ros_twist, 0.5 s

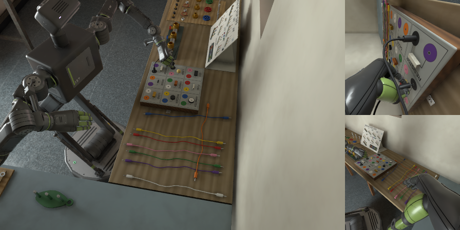R 321 -279 378, -31 38 -87, 77 64 1, 96, tips 15 -12 123, 21 106 124, 4 106 125, -13 107 122, -28 104 102. L 347 456 69, 65 28 -71, -34 94 6, 2, tips 14 -34 125, 16 -57 126, 7 -45 64, -10 -43 57, -22 -42 51. Base. Camera 930 -627 1247, -27 52 -81, 87 49 2

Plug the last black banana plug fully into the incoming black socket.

right_twist: {linear: {x: 0.000, y: 0.000, z: 0.000}, angular: {x: 0.00, y: 0.00, z: 0.00}}
right_gripper: {position: 0.096}
right_thumb: {thumb_x: 0.000, thumb_y: 0.000, thumb_z: 0.000}
right_index: {index_x: 0.000, index_y: 0.000, index_z: 0.000}
right_middle: {middle_x: 0.000, middle_y: 0.000, middle_z: 0.000}
right_ring: {ring_x: 0.000, ring_y: 0.000, ring_z: 0.000}
right_little: {little_x: 0.000, little_y: 0.000, little_z: 0.000}
left_twist: {linear: {x: 0.000, y: 0.003, z: -0.004}, angular: {x: -0.07, y: -0.02, z: 0.00}}
left_gripper: {position: 0.000}
left_thumb: {thumb_x: 0.000, thumb_y: -0.002, thumb_z: -0.002}
left_index: {index_x: 0.001, index_y: 0.002, index_z: -0.001}
left_middle: {middle_x: 0.000, middle_y: 0.000, middle_z: -0.002}
left_ring: {ring_x: 0.000, ring_y: 0.000, ring_z: -0.002}
left_little: {little_x: 0.000, little_y: 0.000, little_z: 0.000}
cmd_vel: {linear: {x: 0.000, y: 0.000}, angular: {z: 0.000}}
